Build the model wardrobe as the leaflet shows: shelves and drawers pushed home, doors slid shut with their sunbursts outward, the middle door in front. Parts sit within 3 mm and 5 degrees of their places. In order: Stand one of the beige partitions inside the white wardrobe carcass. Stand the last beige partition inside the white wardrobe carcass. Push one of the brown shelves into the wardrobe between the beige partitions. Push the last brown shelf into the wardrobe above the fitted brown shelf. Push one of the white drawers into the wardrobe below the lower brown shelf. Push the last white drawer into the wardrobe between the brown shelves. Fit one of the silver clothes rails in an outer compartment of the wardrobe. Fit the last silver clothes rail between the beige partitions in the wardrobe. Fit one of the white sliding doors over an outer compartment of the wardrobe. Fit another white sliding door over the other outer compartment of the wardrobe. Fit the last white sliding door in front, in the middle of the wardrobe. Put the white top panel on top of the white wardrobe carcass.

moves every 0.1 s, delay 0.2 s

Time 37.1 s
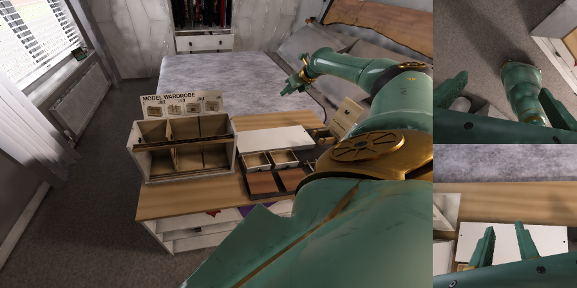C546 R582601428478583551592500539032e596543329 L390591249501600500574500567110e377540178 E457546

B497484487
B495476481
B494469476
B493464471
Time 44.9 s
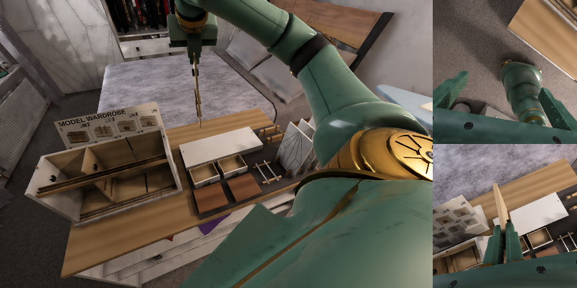C546 R484548381491584554599501515006e557534348 L390591249500600499574500567110e377540181 E457546

B505554542
B505552540
B505546535
B505536528
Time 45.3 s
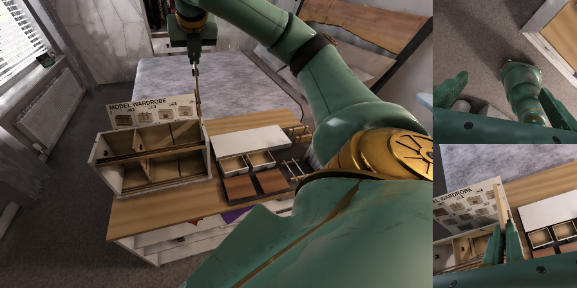C546 R485548381491584554599501515006e558534349 L390591249501600500574500567110e378540182 E457546

B504525520
B502513510
hold
hold
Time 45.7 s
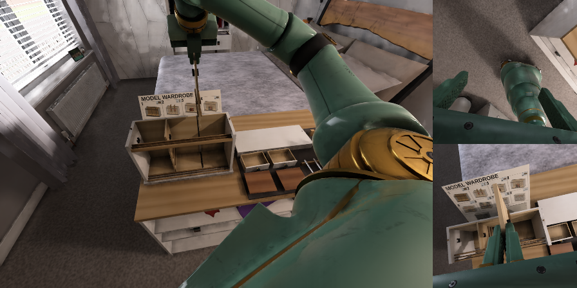C546 R485547381491584554599500515006e556534349 L390592249501600500574499567110e378540180 E457546

hold
hold
hold
hold
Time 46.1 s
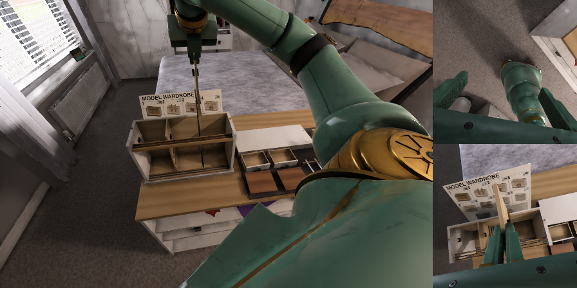C546 R485548381491584554599501515006e554534348 L390591249501600499574500567110e376540178 E457546

hold
R500505501
R498510502
R498513502
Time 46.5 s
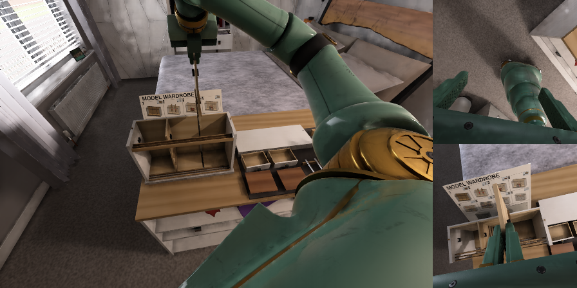C546 R485548381491584554599501515006e554534348 L390591249501600499574500567110e376540178 E457546

R498512501
R499510501
R500508500
R501508499
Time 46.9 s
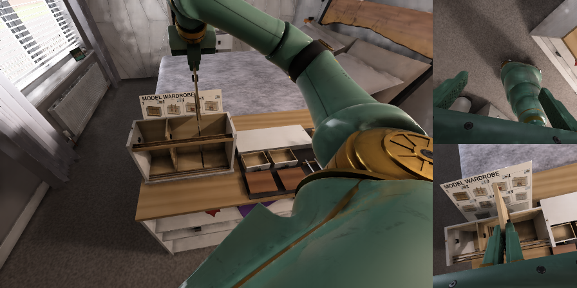C546 R484553382491584554599501515006e554538348 L390591249501600500574500567110e377540178 E457546

R500508499
hold
R500501499
hold
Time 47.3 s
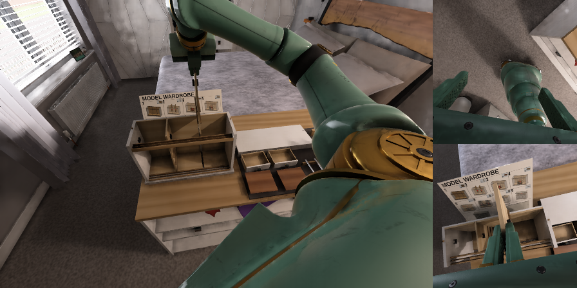C546 R484557382491584554599501515006e555540348 L390591249501600500574500567110e377540178 E457546

R501499499
R501499500
R500502501
R499506502
R500510501
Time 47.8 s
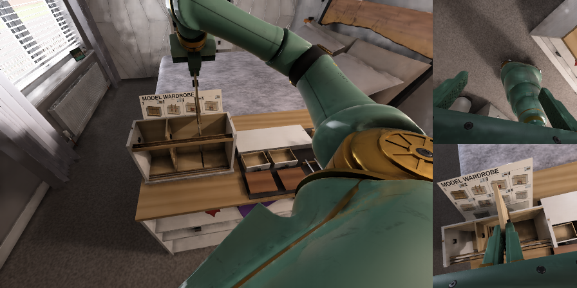C546 R484557382491584554599501515006e555540348 L390591249501600500574500567110e377540178 E457546

R500512500
R500519500
R500528499
R501537499
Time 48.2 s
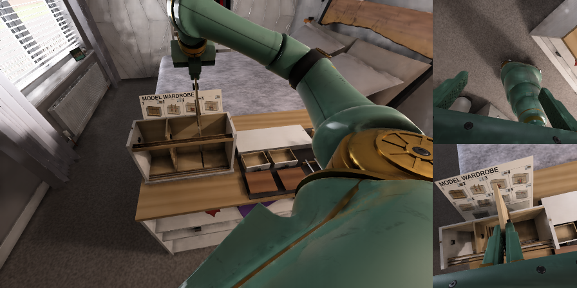C546 R483561383491584554599501515006e555542348 L390591249501600500574500567110e377540178 E457546

R501542499
R501544500
R500544499
R500544499
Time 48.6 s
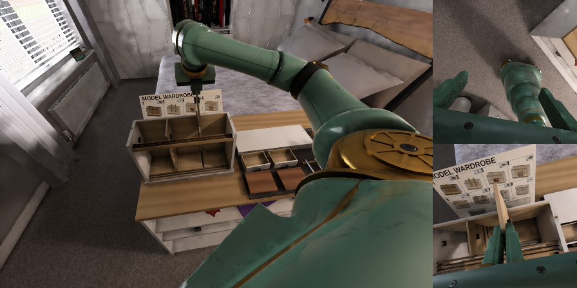C546 R483576383491584554599501515006e558549347 L390591249501600500574500567110e377540178 E457546

R501544499
R501544499
R500543499
R500536499
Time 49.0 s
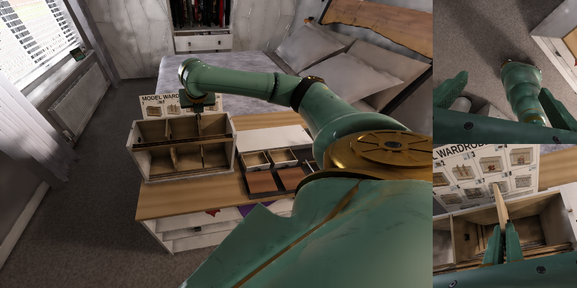C546 R483595383491584554599501515006e560557345 L390591249501600500574500567110e377540178 E457546

R501527499
R501514499
hold
hold
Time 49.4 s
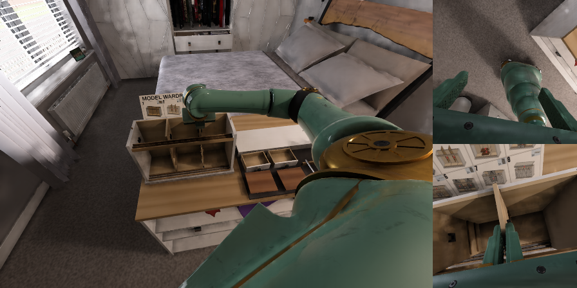C546 R483611383491584554599501515006e560564343 L390591249501600500574500567110e377540178 E457546

hold
R500501500
R500503500501500500500
R501505500
R501505500
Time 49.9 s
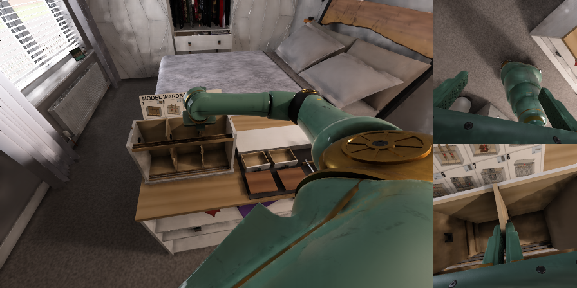C546 R483613383491584554599501515006e560564343 L390591249501600500574500567110e377540178 E457546

R500505500
R500505500
hold
hold
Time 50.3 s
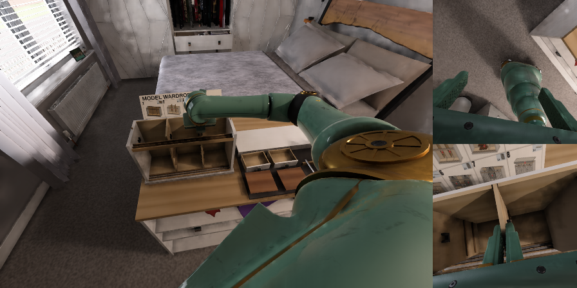C546 R483615383491583555599501515006e560565343 L390591249501600500574500567110e377540178 E457546

hold
R500500500
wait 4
R500499500
hold
hold
R500500500500500500520
hold
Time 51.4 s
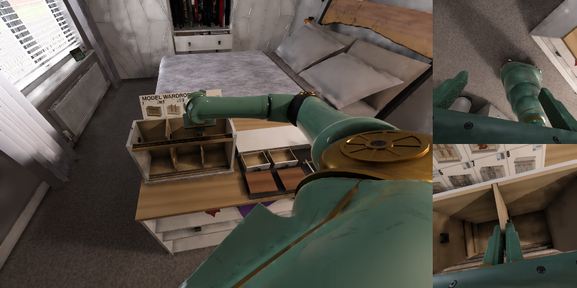C546 R483616383491583555599501515006e560566343 L390591249501600500574500567110e377540178 E457546

hold
hold
R501496499
R501486499
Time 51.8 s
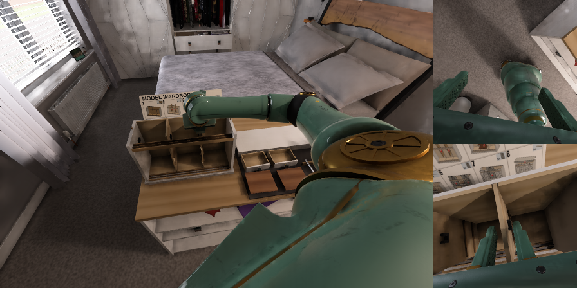C546 R483616383491583555599501515026e560566343 L390591249501600500574500567110e377540178 E457546

R501475499500500500490
R502466497501500499500
R506464492502499497500
R515480481505496492500
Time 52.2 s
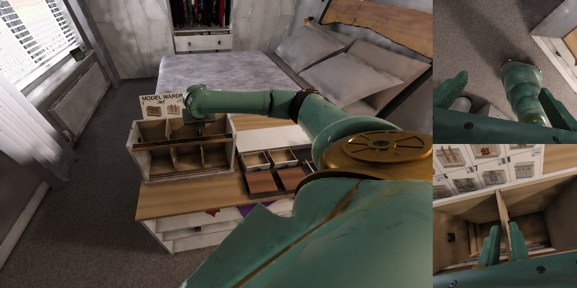C546 R483609383491583555599500515016e560564344 L390591249501600500574500567110e377540178 E457546

R523500471508493488500
R527515465510493486500
R528522464510493485500
R528524464510492485500
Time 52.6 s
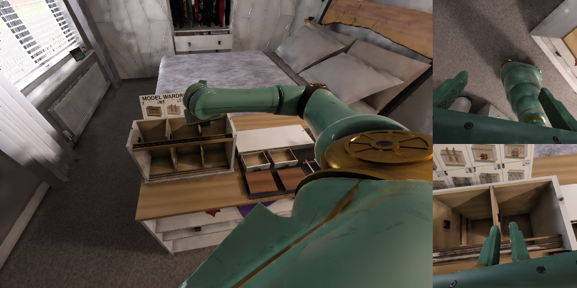C546 R490603374497579562597487522016e563560344 L390591249501600500574500567110e377540178 E457546

R527524465510492485500
R527524465510493485500
R527524466510493486500
R528524468510493486500e502522490
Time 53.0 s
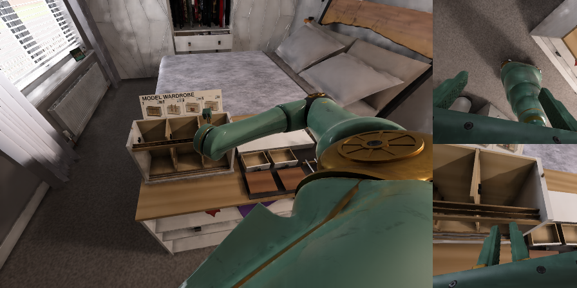C546 R501613359505568573588463529016e567565341 L390591249501600500574500567110e377540178 E457546

R526522471509493486500e503524487
R519518478507494489500e508526483
R514513485505496492500e517532473
R513511489505497493500e520530470
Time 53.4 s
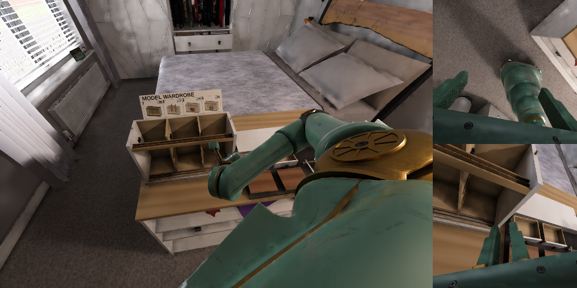C546 R512622346509556582576442531016e568575337 L390591249501600500574500567110e377540178 E457546

R515510489505497493500e517521475
R517513485506495492500e515516478
R522518481508494489500e516516476
R526521478510493486500e516514475
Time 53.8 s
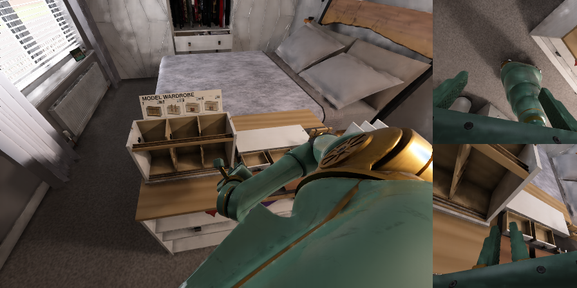C546 R518627341511549586568433530016e575586326 L390591249501600500574500567110e377540178 E457546

R527522478511492486500e514511477
R527522480510492486500e513508480
R527522481510492486500e512508480
R527522483510492486500e511507480
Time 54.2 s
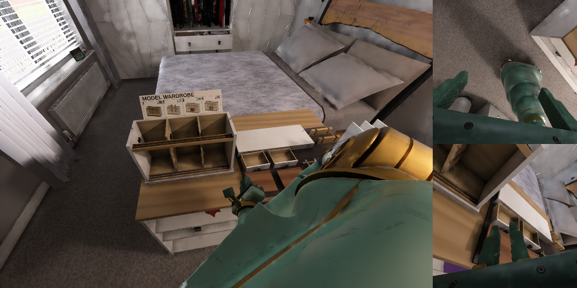C546 R528636332509534593550417526016e581592316 L390591249501600500574500567110e377540178 E457546

R527522483510492486500e511507479
R527522484509493486500e509507479
R527523486509493486500e508507479
R527526491509493486500e504507480
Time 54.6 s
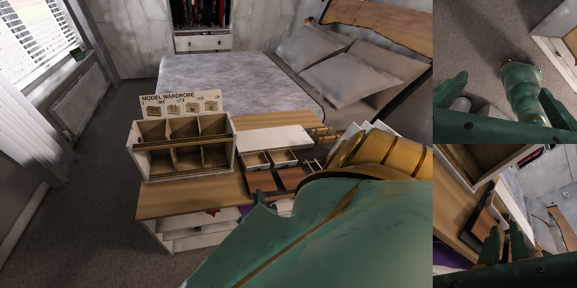C546 R540645324504519598528405517016e586595307 L390591249501600500574500567110e377540178 E457546

R525528498509493487500e500508483
R520531509508494488500e494510489
R514532521506495491500
R507527528503497495500
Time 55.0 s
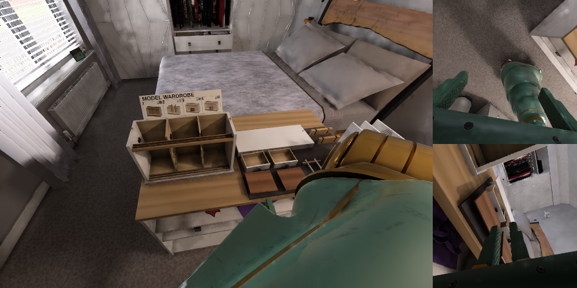C546 R551657322496505600507400505016e588598299 L390591249501600500574500567110e376540178 E457546

R502520528
R500512519499500499500
R500505508
hold
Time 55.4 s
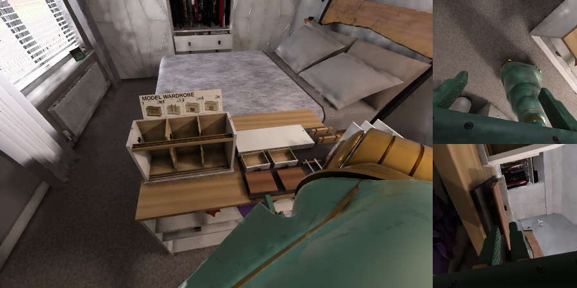C546 R553667332492500600500400500016e582602299 L390591249501600500574500567110e377540178 E457546

hold
R500499501
R499499506
R499499511
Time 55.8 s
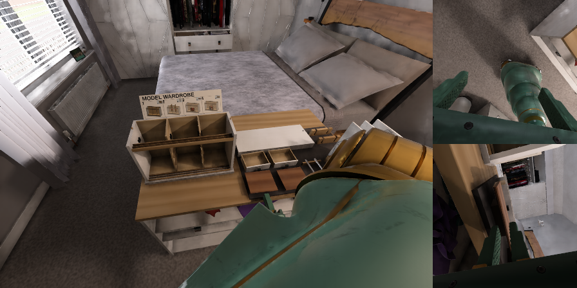C546 R553668333492501600500400501016e580603300 L390591249501600500574500567110e377540178 E457546

R499500514
R498500514
R498499514
R498499513
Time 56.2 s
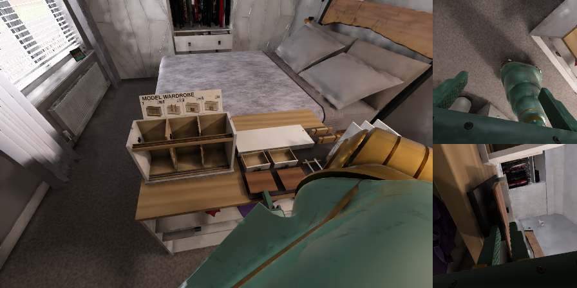C546 R553668338492501600500400501016e580602302 L390591249501600500574500567110e377540178 E457546

R499499508
R500500502501500500500
R500500500
R500500500500500500485
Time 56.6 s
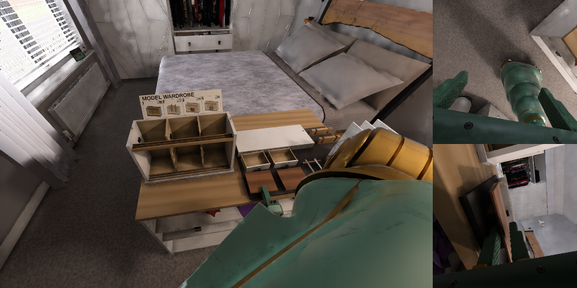C546 R552668343492501600500400501016e579601305 L390591249501600500574500567110e377540178 E457546

hold
hold
hold
hold
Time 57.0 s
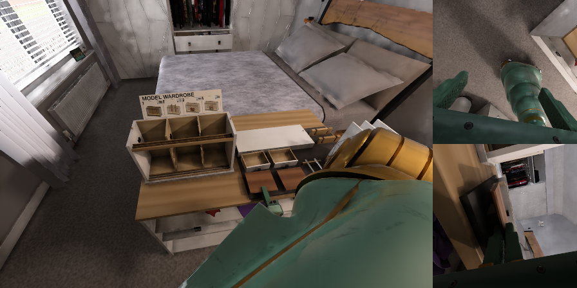C546 R552668343492500600500400500005e579601305 L390591249501600500574500567110e377540178 E457546

hold
R499489499
R497480499
R489478498
R478481497501499500500
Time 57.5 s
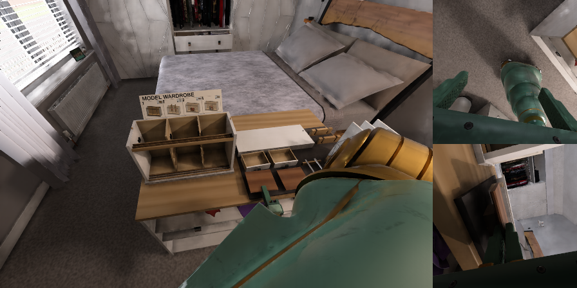C546 R552665342492501600500400501005e580600306 L390591249501600500574500567110e377540178 E457546

R464486495501498500500e488502507
R453493493500497500500e479509505
R447496493500497500500e474513502
R447497492e472514500
